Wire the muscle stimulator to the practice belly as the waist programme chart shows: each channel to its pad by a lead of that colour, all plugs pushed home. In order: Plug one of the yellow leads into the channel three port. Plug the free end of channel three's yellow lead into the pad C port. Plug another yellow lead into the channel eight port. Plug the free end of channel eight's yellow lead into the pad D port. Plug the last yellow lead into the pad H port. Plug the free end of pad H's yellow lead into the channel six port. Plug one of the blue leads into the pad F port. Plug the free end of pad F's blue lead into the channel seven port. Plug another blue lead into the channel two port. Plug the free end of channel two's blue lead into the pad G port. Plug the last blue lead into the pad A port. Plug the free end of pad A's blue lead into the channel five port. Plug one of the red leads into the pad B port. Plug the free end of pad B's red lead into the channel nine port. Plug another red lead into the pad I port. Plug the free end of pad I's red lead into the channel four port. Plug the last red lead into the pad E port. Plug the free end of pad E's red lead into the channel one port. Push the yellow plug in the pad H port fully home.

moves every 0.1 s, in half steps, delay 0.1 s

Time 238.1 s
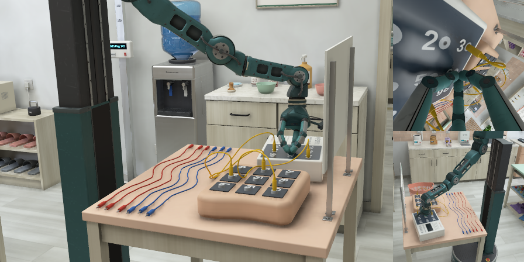C514 R569617636474568431472427438000t500493653i507504653m493504653e517541664

hold
R504492508497486505500
R507484517493472510500t500501498i498499498m501499498
R511478527489458512500t500493499i505503499m495503499
R512476532487448515500t500489499i509505499m491505499
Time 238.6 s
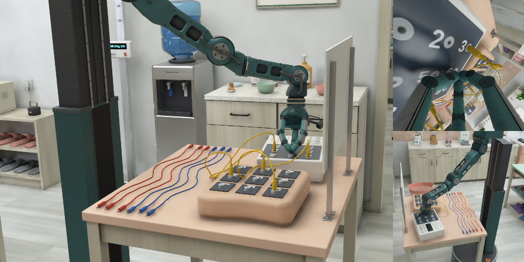C514 R570615639481565426483424438000t500492653i507504653m493504653e515544668

R512478535483440517500t500490500
R513480538482436519500
R511486540481434521500
R510488538481432521500
R507492539481432521500
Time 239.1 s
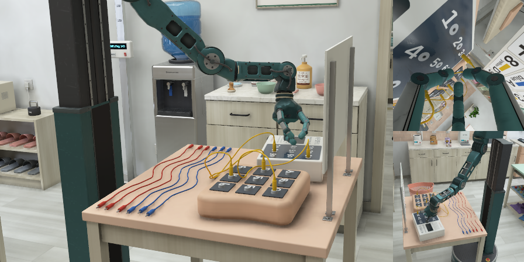C514 R575610648518552417529416454020t500481653i516509652m484509652e505553676

R504494539481434524500
R501496540480434525500
R499498540482434526500
R494502540482434526500
R491504538482436526500
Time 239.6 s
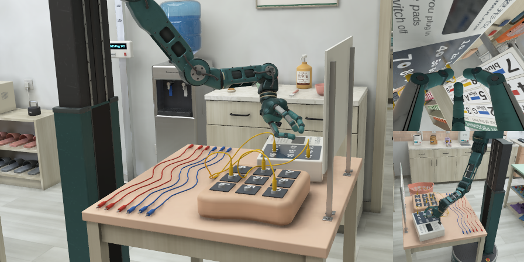C514 R576608659555548431563423497020t500481653i516509652m484509652e492562678

R485506536483436527500
R482504536482436529500
R476506535482436529500
R473506532481436531500
R468506529481436531500
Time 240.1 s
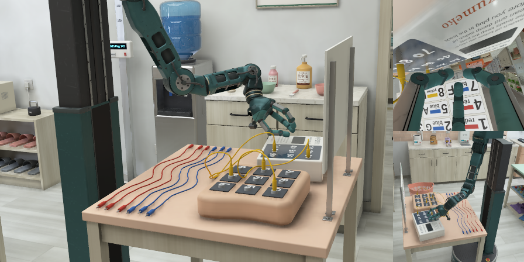C514 R572610670574556462567444548020t500481653i516509652m484509652e479568675

R465504527479436530500
R460502523475438529500
R456502518472440529500
R452500510469440530500
R449500503468442529500
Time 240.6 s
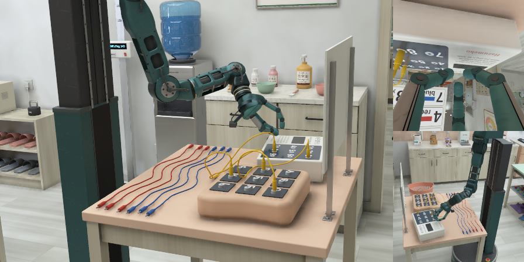C514 R561611676569572490539475589020t500481653i516509652m484509652e467572671

R446498494463444528500
R444498483459446530500
R442496475457450531500
R441496469456452532500
R440496463454454534500
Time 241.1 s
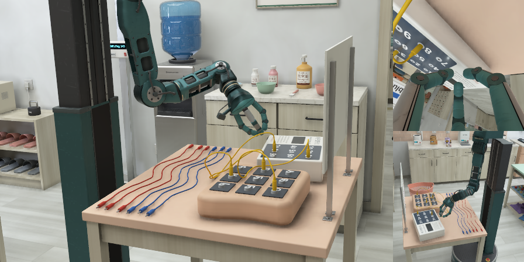C514 R546611673550586492492514599020t500481653i516509652m484509652e456574667

R441498459454456534500
R444498461457458531500
R452498467461462529500
R463500477468468524500
R474502485477476518500
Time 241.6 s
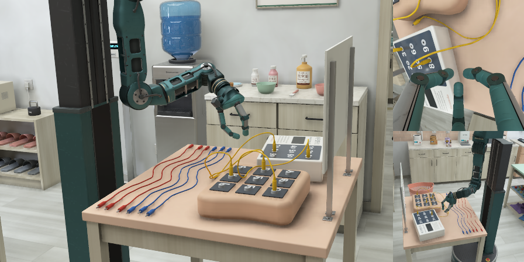C514 R531610663531591472449541576020t500481653i516509652m484509652e446574662

R486500493488486511500
hold
R500500500
hold
R500500500503502499500t500497500i503502500m497501500
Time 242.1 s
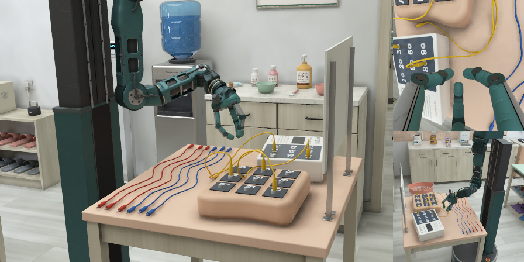C514 R529610661528590468440543568020t500481653i516509652m484509652e444574661

R499496494510510492500t500496500m497502500
R501492488519520484500
R498488482526530477500
R499486477531538473500
R498484474536546469500
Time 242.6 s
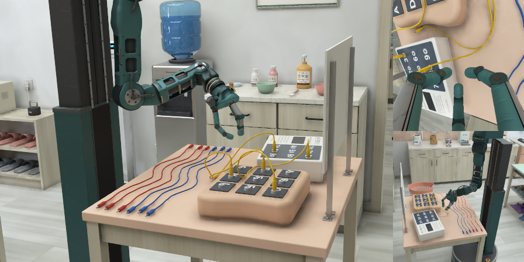C514 R529607657538590480467534588027t500478653i519511652m481511652e441574660

R498482474540550467500
R498480474540552467500
R498482474539552469500
R500480476539552469500
R500480476540552467500
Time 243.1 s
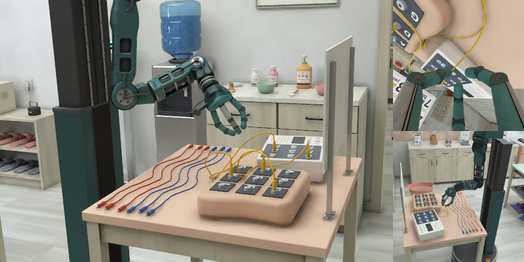C514 R529602652555582489514504599027t500478653i519511652m481511652e438574661

R500480476540552467500
R498480474539554469500
R497478473537554467500
R496478471537554467500
R494480469537554467500
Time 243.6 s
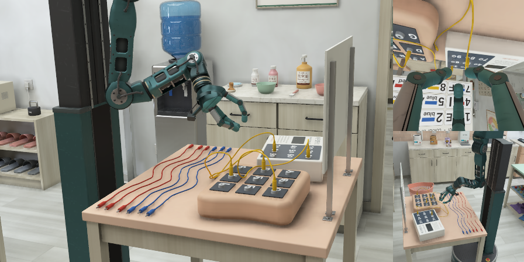C514 R529596644572567484553461575027t500478653i519511652m481511652e434573662

R493482468538554470500
R490484469538556470500
R488486468536556469500
R486490468537556472500
R484490467537556472500
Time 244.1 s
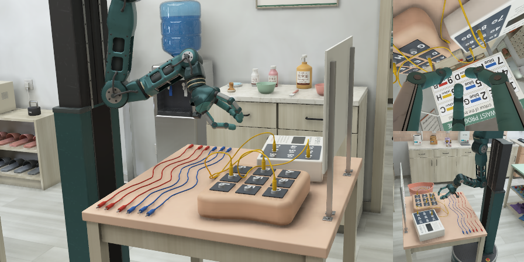C514 R526592635577554466563426525027t500478653i519511652m481511652e432573665

R481494467537558472500
R481498467537558475500
R480502469537558475500
R479504471536558476500
R476506471538558477500
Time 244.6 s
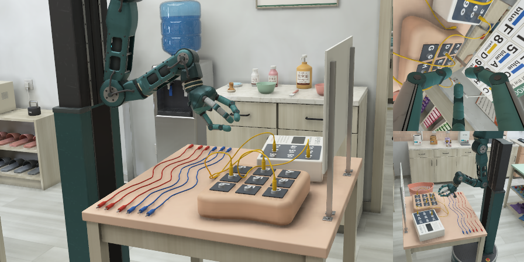C514 R521592627565552445541415468028t500478653i519511652m481511652e432572668

R477508474539558479500
R475510476539558479500
R475510476538560480500
R474510477538560480500
R474510477538560480500
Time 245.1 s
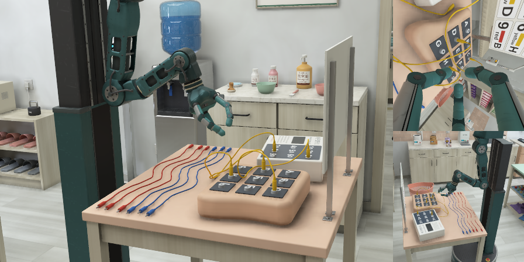C514 R514595620543563436496430428028t500478653i519511652m481511652e434573671

R472510478538560480500
R472510478538560480500
R470510479538558480500
R469510481537558482500
R469510481537560482500
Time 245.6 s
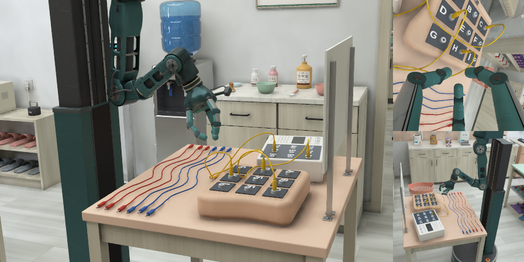C514 R505598614522579444445463425028t500478653i519511652m481511652e438573674

R471512482539560483500
R476512488539554483500
R482512490536548483500
R490512493529540486500
R497510498522530489500
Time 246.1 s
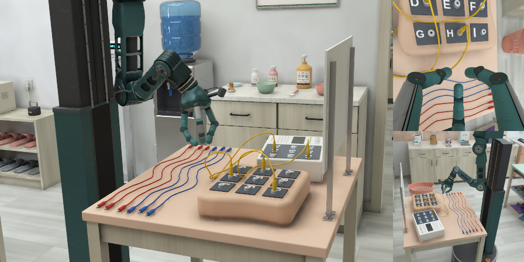C514 R499601612513593465412494453028t500478653i519511652m481511652e442574674

R500506500513516492500
hold
hold
R504510491492496497500
R509520480486492495500
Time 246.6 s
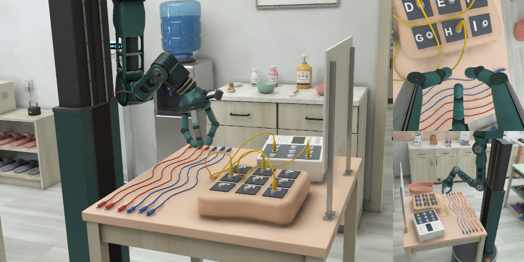C514 R500603611515593467409500459028t500478653i519511652m481511652e443574674

R509528480
R509532484496498499500
R510534485
R509534487t500502500i499499500m501499500
R506530487t500504499i496498499m504498499
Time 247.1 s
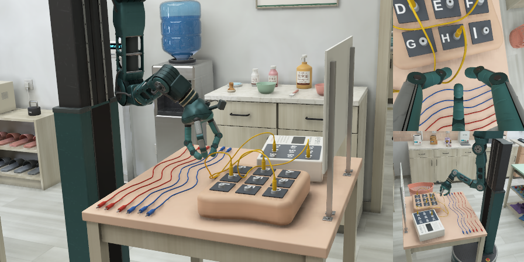C514 R502611606517592464410499456027t500478653i519511652m481511652e443574674

R504524491t500502500i498499500m501499500
R503516495t500505500i496498500m504498500
R504508498i497498501
R503504499t500505500i496498500m504498500
Rt500505500i496498500m504498500
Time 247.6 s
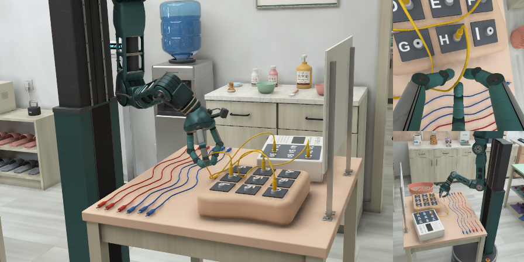C514 R503615605517592464410499456016t500484652i514508653m485508652e443574673

Rt500505500i495497500m504498500
Rt500505500m504498500
Rt500505500i496497500m504498500
Rt500505500i495497500m504498500
Rt500505500i495497500m504498500
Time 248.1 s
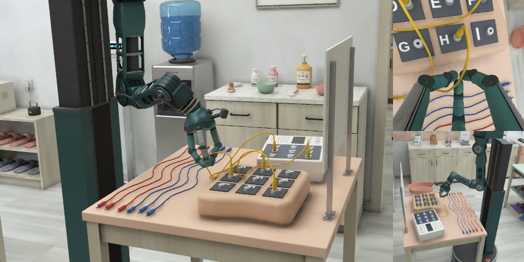C514 R503615605517592464410499456003t500492653i509505653m491505652e443574673

Rt500504500i495497500m504498500
R502498501m505497500
R502496501t500504498i494497497m504498498
Rt500506497i492496496m506497497
Ri493496496m505497497
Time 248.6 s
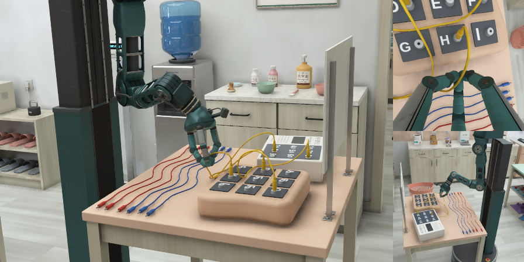C514 R504615605517592464410499456000t500493653i507504654m493504653e443574673

Rt500506497i493496496m506497497
hold
hold
R504486515512500496500
R508470527523502494500
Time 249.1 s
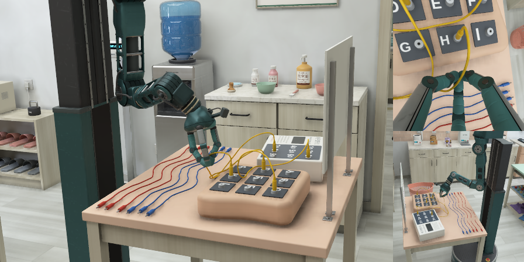C514 R504614607518593467410502456000t500493653i507504654m493504653e443574673

R510460534529502493500t500507497i491495495m507496496
R511460537532502493500t500510495i488493493m510494494
R513458538530502492500
R513458538530500492500
R513458538530500492500
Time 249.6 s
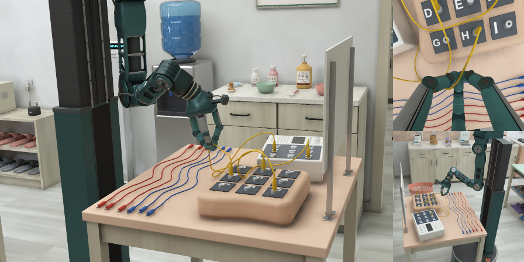C514 R507603617524597492410519460000t500494653i506504654m493504653e447574668

R514456536527500489500
R515456535525498488500
R518454534522496486500
R519454533517496485500
R519454533516494484500
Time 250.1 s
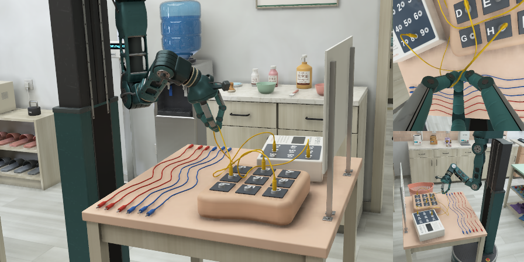C514 R512591626535593513414537465000t500494653i507504654m494504653e449574665

R522452532511492484500
R523452530507490483500
R526450530507488483500
R527450528507488483500
R527450528507488486500
